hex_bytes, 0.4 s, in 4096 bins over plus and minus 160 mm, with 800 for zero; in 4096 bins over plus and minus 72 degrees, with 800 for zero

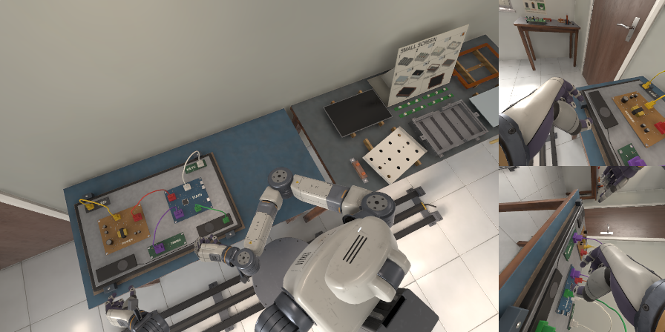R -124 1054 100, -33 67 66, -93 -10 -36, 26, tips 14 18 124, 15 75 126, 6 43 74, -10 40 66, -21 39 59. L -390 1023 -77, -27 73 63, 93 2 38, 26, tips 15 -19 124, 15 -75 125, 6 -44 74, -10 -40 66, -21 -39 60. Base. Camera 1166, 4 93 36, 100 -4 0

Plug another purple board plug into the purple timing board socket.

done
